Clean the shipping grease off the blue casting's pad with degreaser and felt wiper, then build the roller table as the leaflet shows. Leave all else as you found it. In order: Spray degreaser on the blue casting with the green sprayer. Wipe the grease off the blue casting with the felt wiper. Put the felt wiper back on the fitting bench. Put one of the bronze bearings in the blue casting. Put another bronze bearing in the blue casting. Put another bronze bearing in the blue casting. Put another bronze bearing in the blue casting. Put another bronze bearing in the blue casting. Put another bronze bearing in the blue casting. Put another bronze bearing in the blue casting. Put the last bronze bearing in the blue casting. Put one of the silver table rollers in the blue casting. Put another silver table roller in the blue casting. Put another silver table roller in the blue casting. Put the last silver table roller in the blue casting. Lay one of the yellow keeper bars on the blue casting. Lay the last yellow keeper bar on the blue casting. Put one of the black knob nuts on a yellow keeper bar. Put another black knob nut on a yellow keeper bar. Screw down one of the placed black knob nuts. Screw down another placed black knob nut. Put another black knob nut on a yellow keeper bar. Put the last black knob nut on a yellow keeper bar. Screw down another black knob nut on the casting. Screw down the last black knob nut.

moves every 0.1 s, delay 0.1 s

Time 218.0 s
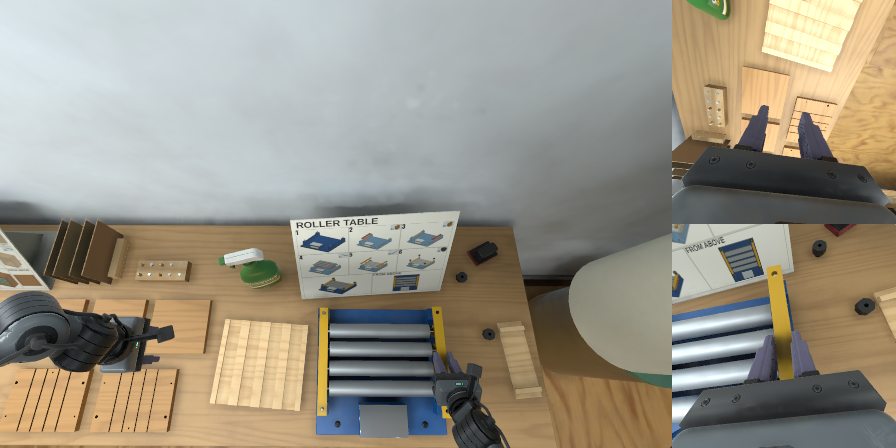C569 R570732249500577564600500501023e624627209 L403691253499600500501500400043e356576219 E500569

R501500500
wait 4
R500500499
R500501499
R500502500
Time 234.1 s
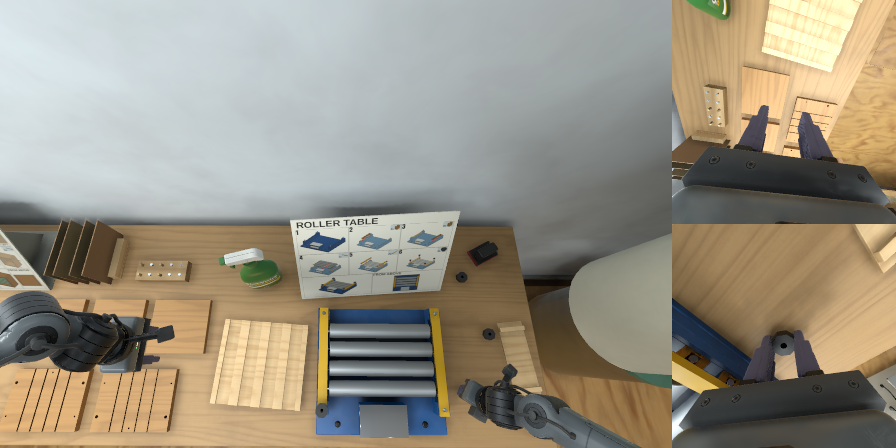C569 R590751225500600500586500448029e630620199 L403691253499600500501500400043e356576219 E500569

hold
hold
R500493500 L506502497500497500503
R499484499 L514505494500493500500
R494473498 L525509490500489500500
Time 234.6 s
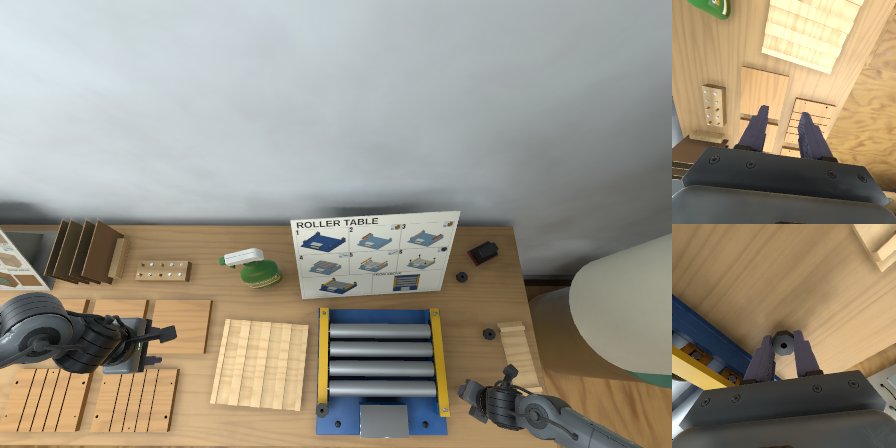C569 R590748225500600500586500448029e631618199 L406692252499600500506500400044e356577221 E500569

R486464495 L532512487500485500500
R477462491 L536513485500483500500
R470464489 L537514484500482500500
R467467489500501501500 L537514484500481500500
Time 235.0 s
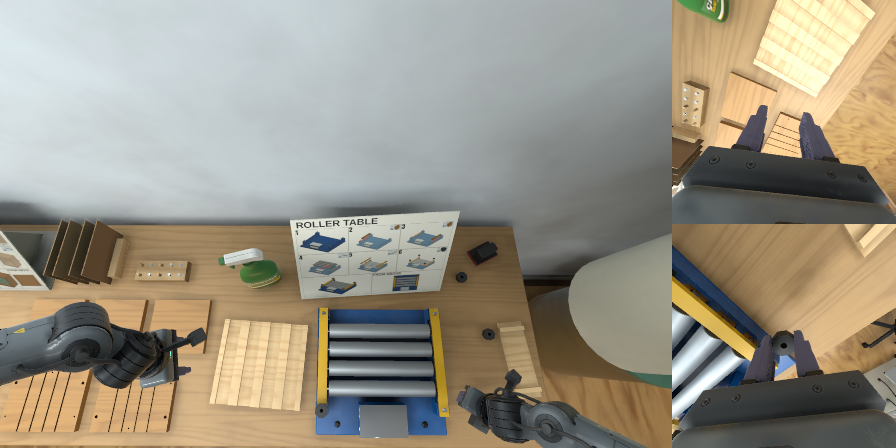C569 R580732221500600500586500448029e636610198 L421698246499600499531500405046e361585233 E500569

R469471490 L538514484500481500500e520526533
R478482492 L538514485500481500500e524528532
R486494495 L537514485500481500500e527530529
R494500498 L537514484501482500500
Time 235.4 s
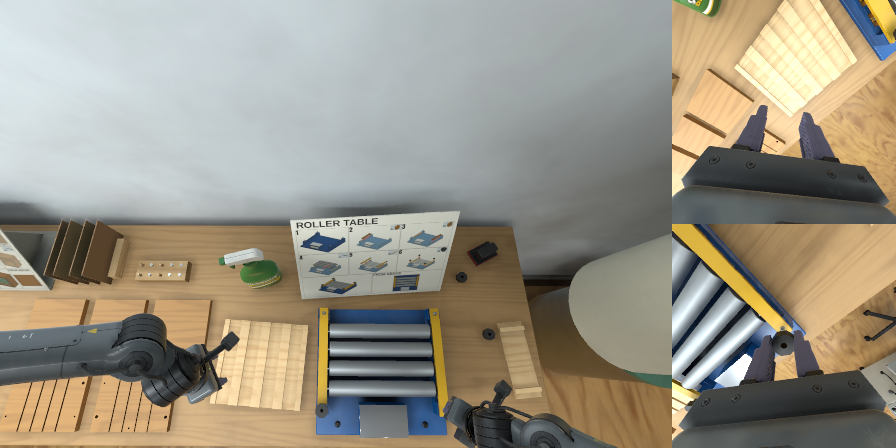C569 R570724218499600500585501448029e636610197 L438705239499600499557500418046e371597247 E500569

R499500499 L538513484501482500500
L538513484500481500500
L538514485500481500500
L538514485500481500500
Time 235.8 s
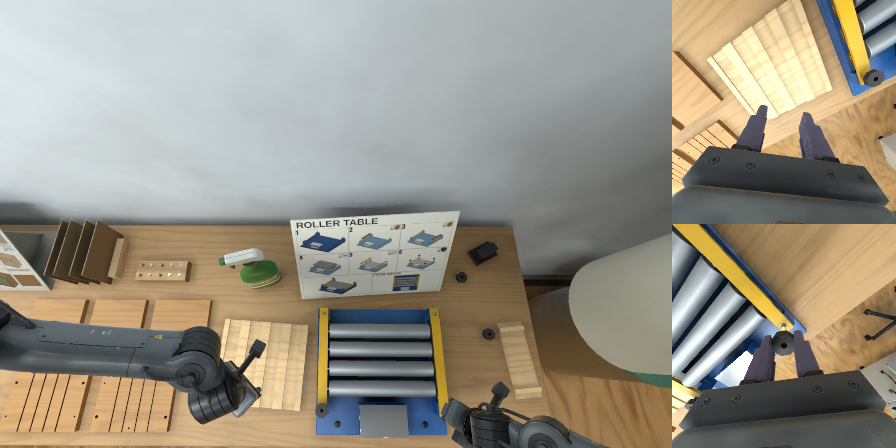C569 R570724217499600500585501448029e636610197 L453710233499600500575500434046e382609253 E500569

L538514484500482500500
L537514484500482500500
L537514484500481499500
L537514485500481499500
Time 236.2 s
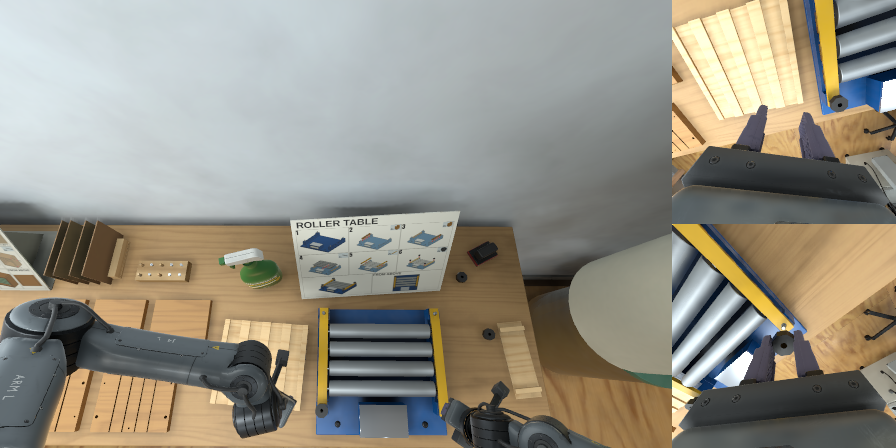C569 R570724217499600500585501448029e636611197 L472717225500600500592500461046e402628253 E500569

L537514485500482500500
L537513485500482500500
R500500500 L534512485501483500500
L525509489501487500500
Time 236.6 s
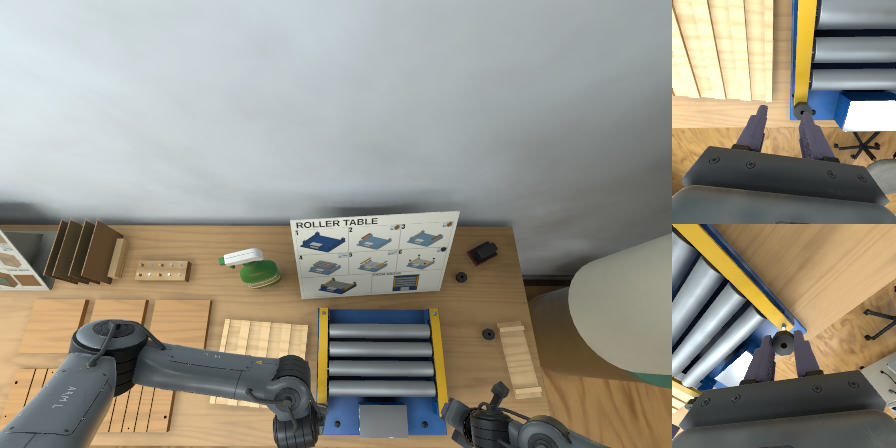C569 R570724218499600500585501448029e636611197 L488723219500600500599500487046e417640246 E500569

L517506493500492500500
L508503498500496500500
hold
hold
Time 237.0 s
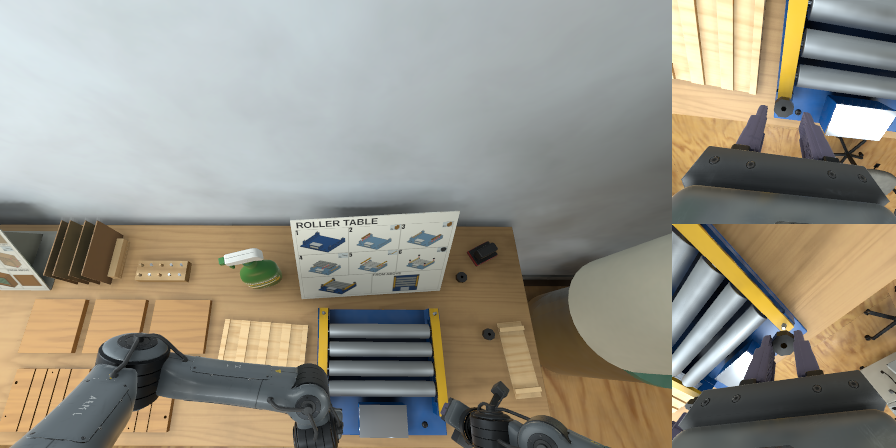C569 R570724218499600500585501448029e636611197 L493725217500600500600500496046e421642243 E500569

hold
hold
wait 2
R500509500500500499500 L500504500
R500518500 L500509500
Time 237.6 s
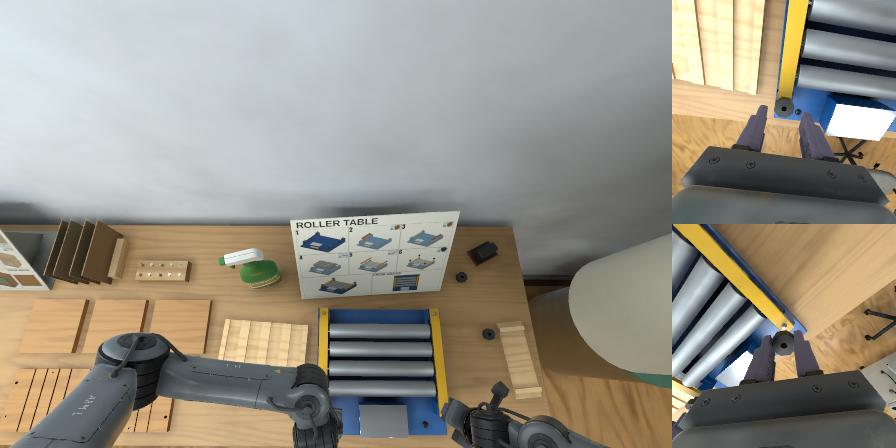C569 R570724218499600500585501448029e636611197 L492725217500600500600500495046e421642243 E500569

R499518500 L500515500
R500513500 L501519500
R500508500 L500516500
R500504500 L499511500500500500472
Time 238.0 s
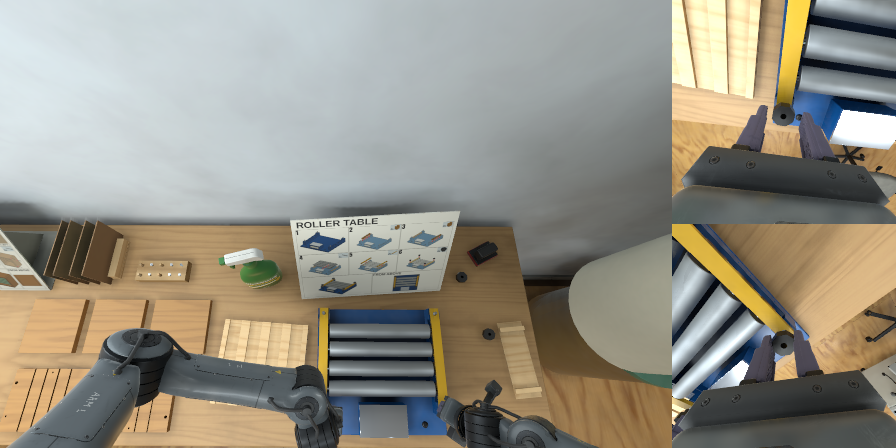C569 R570732218500600500585500448029e632615196 L492733217500600500600500495046e422641245 E500569

R500504500 L500506501
R501505500 L501502500
R500505500
R500505500
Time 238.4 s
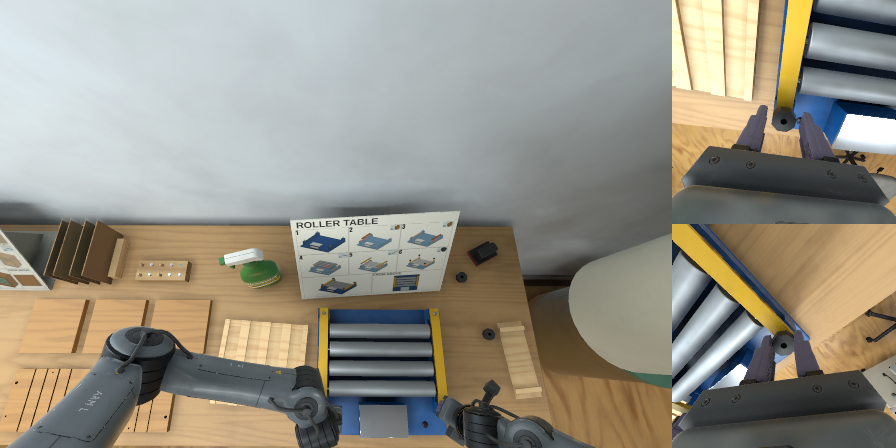C569 R570733218500600500585500448029e632616196 L492734217500600500600500495039e422641246 E500569

hold
hold
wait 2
R500501500500523500500e496502488 L500500500500520500500
R500501500500546500500 L501500500500540500500
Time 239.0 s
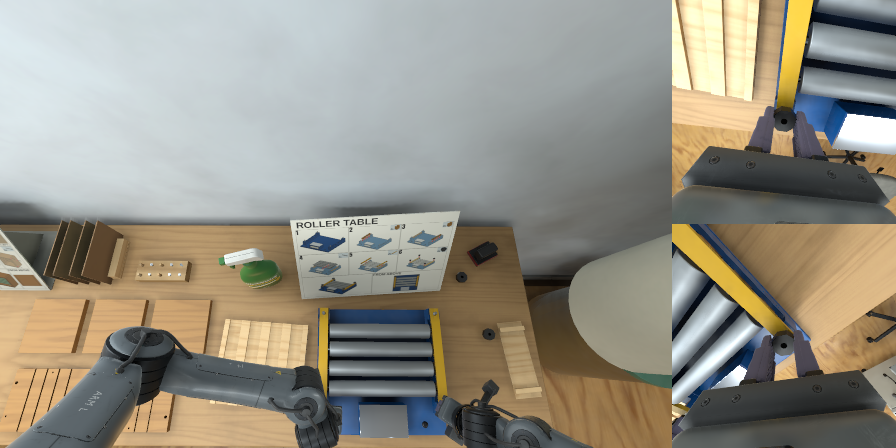C569 R570734218500600500583500444029e631617194 L492734217500600500600500491029e424640248 E500569

R500501500500554500500 L501500500500547500500
R500501500500555500500 L501500500500548500500
R500501500500555500500 L501500500500549500500
R500501500500555500500 L501500500500549500500e518490514
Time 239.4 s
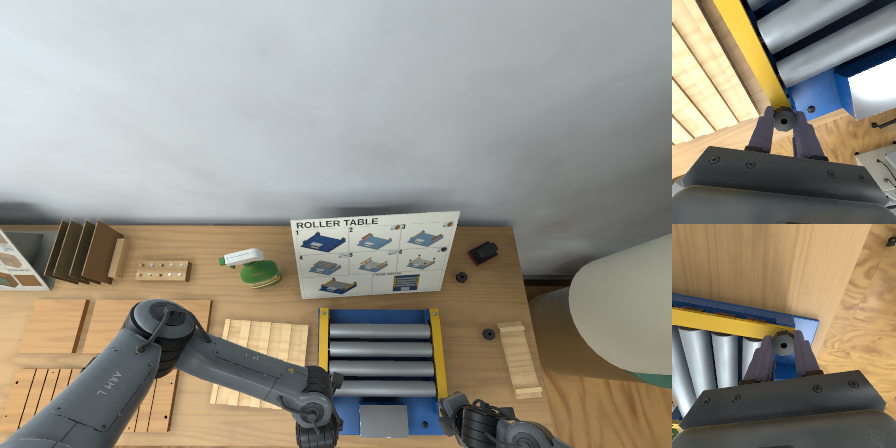C569 R570734218500600500517500401029e627618184 L492734217500600500569500428029e435634259 E500569

R500501500500555500500 L501500500500548500500e506497505
R500501500500555500500 L501500500500548500500e502500501
R500501500500555500500 L501500500500548500500e502500501
R500501500500555500500e467506462 L501500500500548500500e502499500
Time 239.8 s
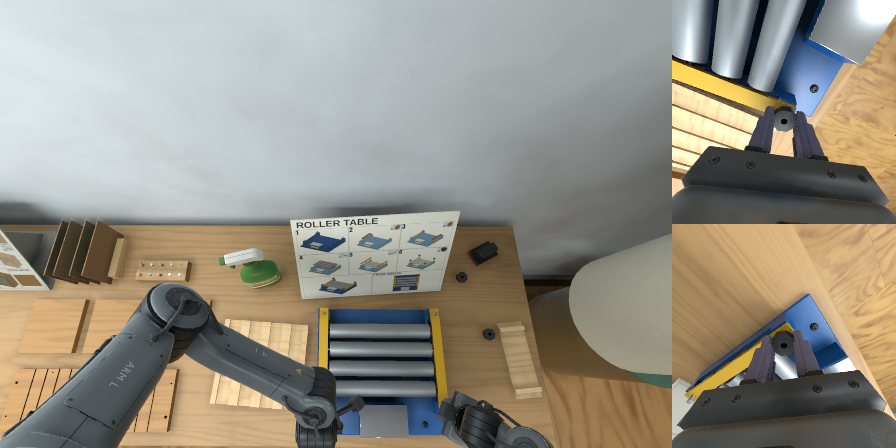C569 R570734218500600500439500421029e619620170 L492734217500600500503500400029e437633261 E500569

R500501499500554500500 L501500500500548500500e502499500
R500501499500555500500 L501500499500548500500e499502498
R500501499500555500500 L501500499500548500500e504498502
R500501499500555500500 L501500499500548500500
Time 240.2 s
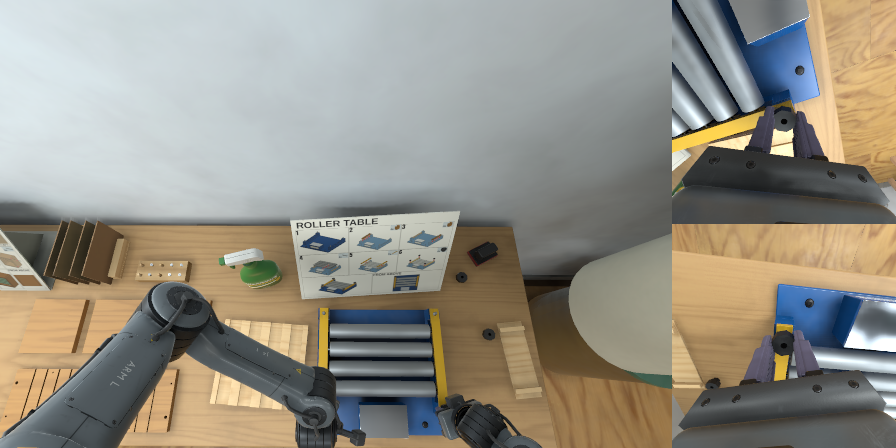C569 R570734218500600500402500482029e606622158 L492734217500600500442500418029e436633261 E500569

R500501499500555500500 L501500499500548500500
R500501500500554500500 L501500499500545500511e529485514
R500501500500554500500 L501500499500531500500
R500501500501555500500 L501500499500515500500
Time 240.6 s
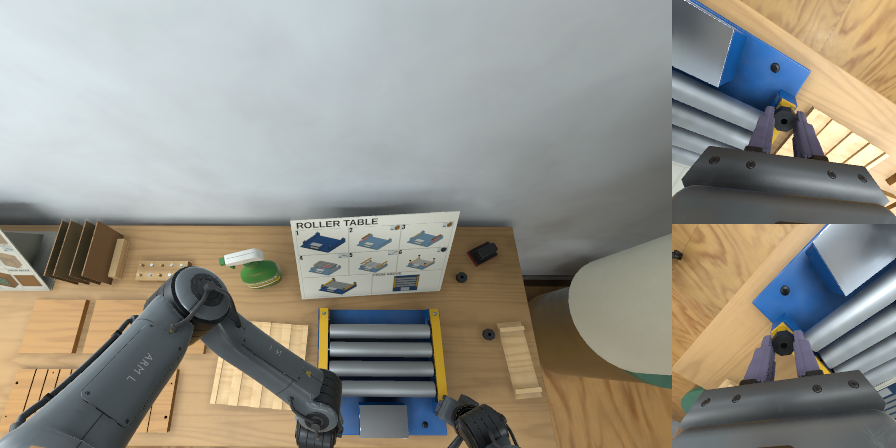C569 R570735218500600500426500568029e575626146 L492734218500600500402500482029e448626268 E500569

R500501500500555500500e438504500 L500500499500506500500
R499501500500552500511
R499501500500535500500 L500500500
R499501500500517500500
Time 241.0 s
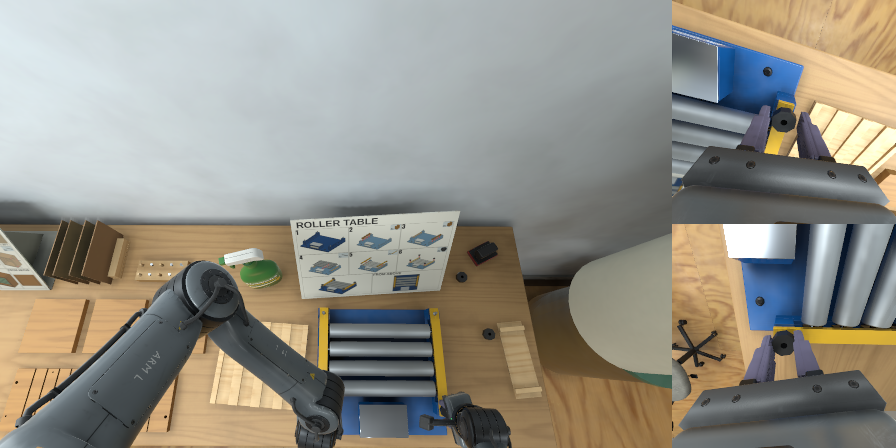C569 R570734218500600500495500600029e552627147 L492734217500600500400500491040e449626268 E500569

hold
R500500500
hold
hold
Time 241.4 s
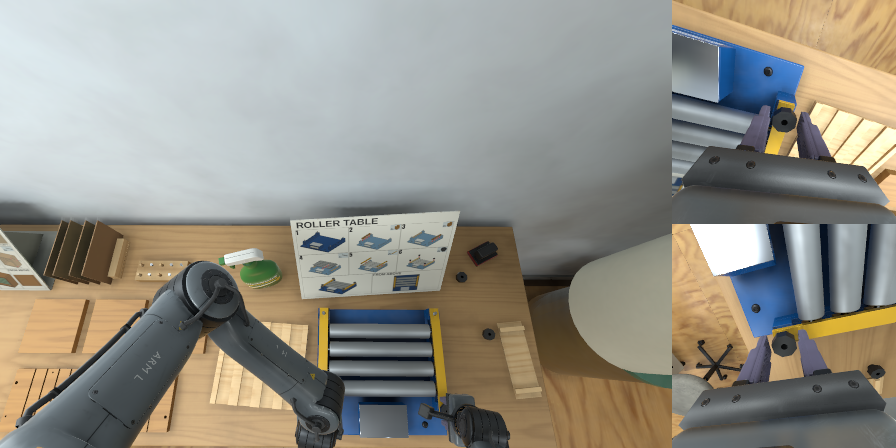C569 R570735218500600500503500600040e550627147 L493734217500600500400500491040e449626268 E500569

R500500500500501500500
hold
hold
R500500501500478500500e527499495 L500500500500477500500
R500500501500456500500 L500500500500454500500
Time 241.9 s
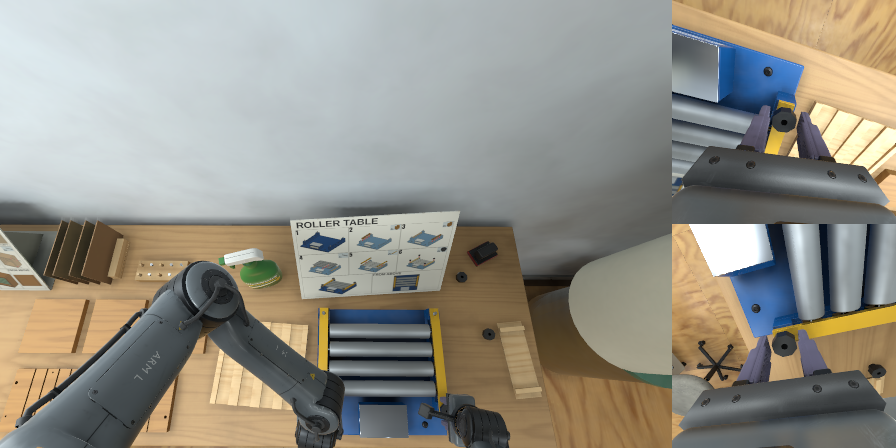C569 R570735218500600500500500600040e554626146 L493734217500600500401500486040e447627267 E500569

R501500499500449500500 L500500499500446500500
R500500499500450501500 L500500500500446500500e466521477
R500500500500450501500 L500500501500446500500
R500500500500450500500e559495513 L500501500500446500500
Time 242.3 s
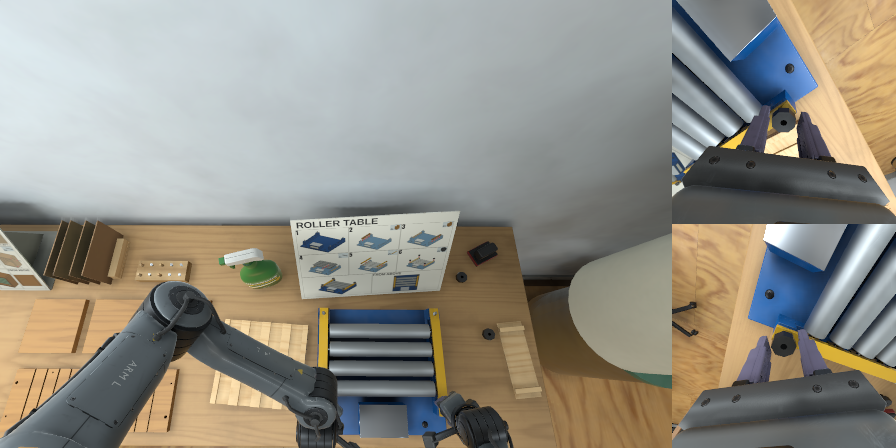C569 R570735218500600500437500578040e573626145 L493734217500600500434500424040e435634260 E500569

R500500500500450500500 L500500500501446500500
R500500500500450500500 L500500500501446500500
R499500500500450501500 L500500500500446500500e475515464
R499500500500450501500 L500500500500446500500
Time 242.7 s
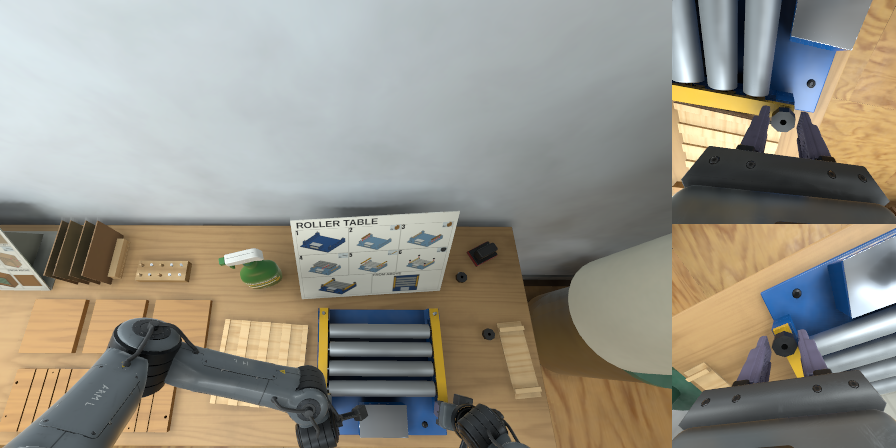C569 R570735218500600500401500512040e598623153 L493734217500600500512500401040e423641247 E500569

R500500500500450500500 L500500500500447500500
R500500500500450500500 L500500500501447500500
R500500501500450500500 L500500500501446500500
R500500500500450500500 L501500499500446500500
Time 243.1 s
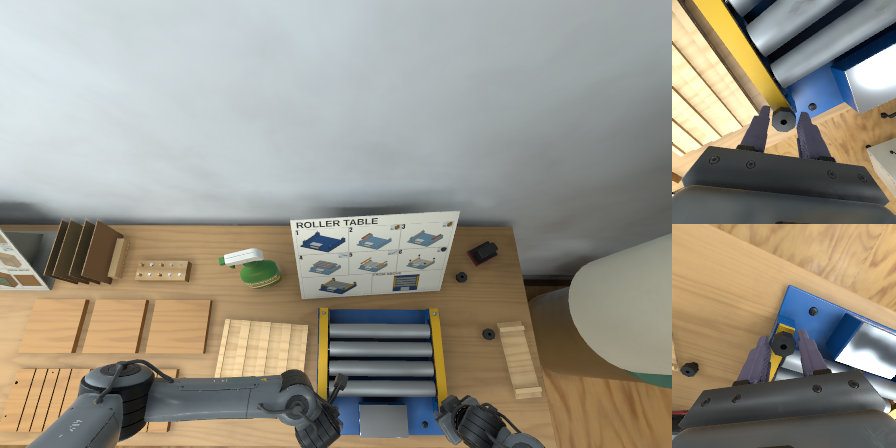C569 R570735218500600500427500431040e619620171 L492734217499600500587500450040e413646227 E500569

R500500500500450500500 L501500500500447500500
R500500500499449500500 L501500500501447500500
R500500500499449500500 L500500500501446500500
R500500500500450500500 L500500500501446500500
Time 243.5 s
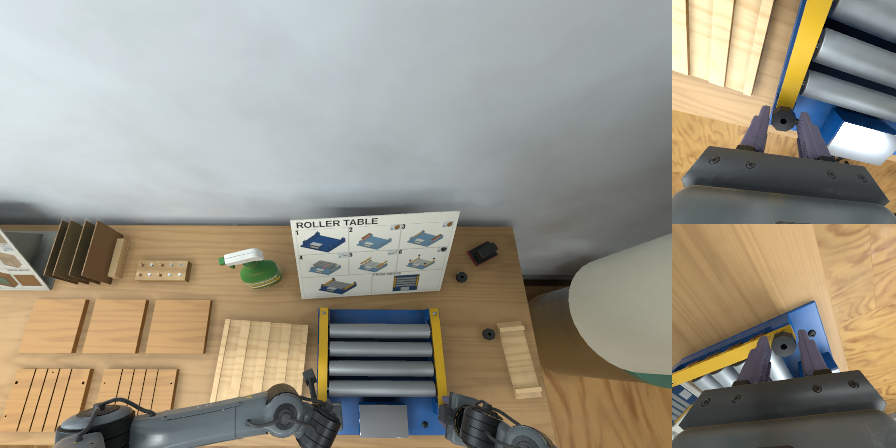C569 R570735218500600500487500401040e626619181 L493734217499600499598501520040e410647216 E500569

R500500500500450501500 L500500500500447500500
R500500500500450501500 L500500500500447500500
R500500500500450500500 L500500500501446500500e501499474
R499500500500449500500 L501500500501446500500
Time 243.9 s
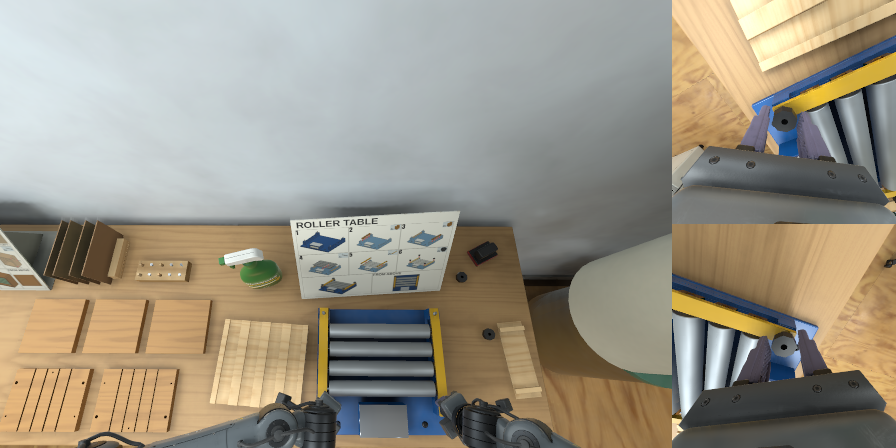C569 R570735218500600500567500426040e631617194 L492734217500600499542501591040e410647200 E500569

R500500500500449500500 L500500500500447500500
R500500500500450500500 L501500501501447500500
R500500500500450500500 L501500500501447500500
R500500500500449500500 L500500500500447500500
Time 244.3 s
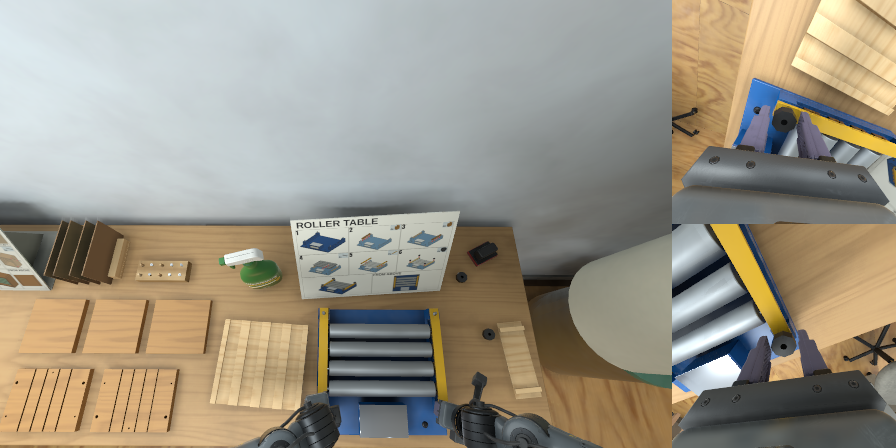C569 R570735218500600500599500484040e632617200 L493735217500600500471501596040e412647192 E500569

R500500500500449500500 L500500501500446500500
R500500500500452500480 L500500500500446500500
R500500500500468500500 L500499500500446500500
R500500500500485500500 L500500500500450501480
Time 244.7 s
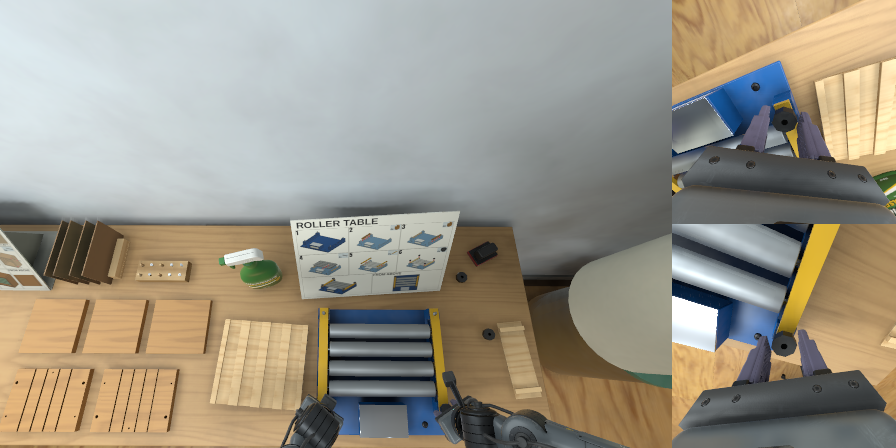C569 R570735218500600500582500557040e633616206 L493735217501600500410501543040e419646181 E500569

R500500500500494500500 L500500500501467501500
L500500500501484501500
hold
hold
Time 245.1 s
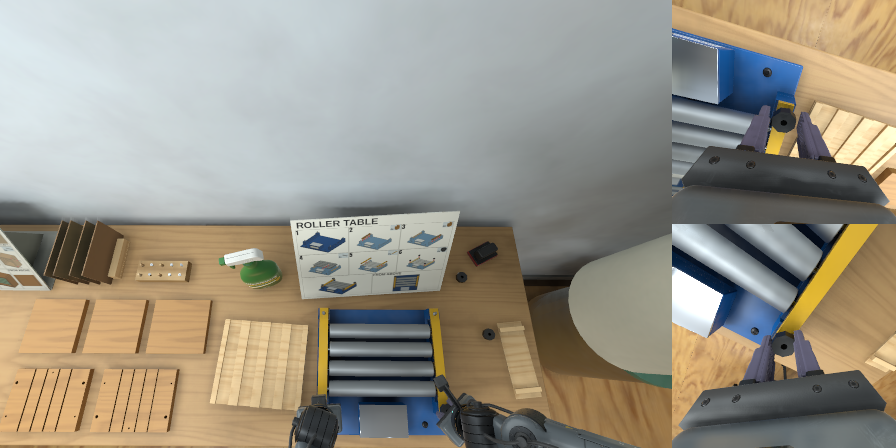C569 R570735218500600500573500568029e633616207 L492734217500600500400500490038e427645173 E500569

hold
hold
hold
hold
R500500500500523500500 L501500501500523499500
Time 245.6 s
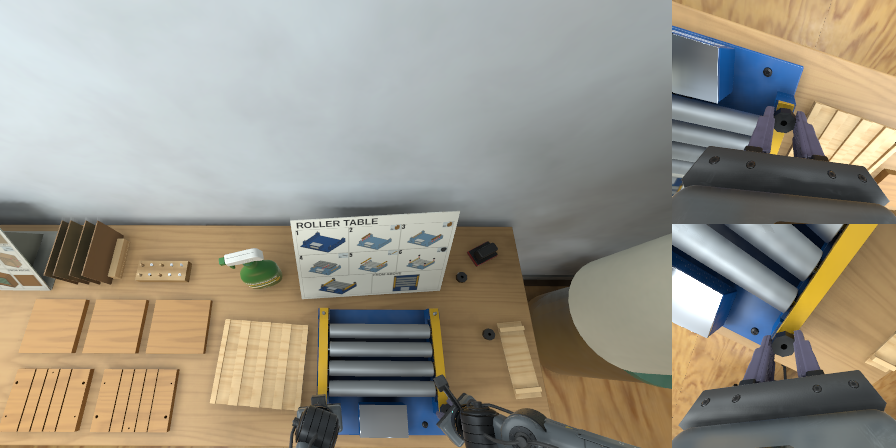C569 R570735218500600500573500568029e633616207 L492734217500600500400500490029e426645174 E500569

R500500500500546500500 L501500501500546499500
R500500500500553500500 L501500501500554500500
R500500500500554500500 L501500501500555500500
R500500500500554500500e497502480 L502500501500555499500
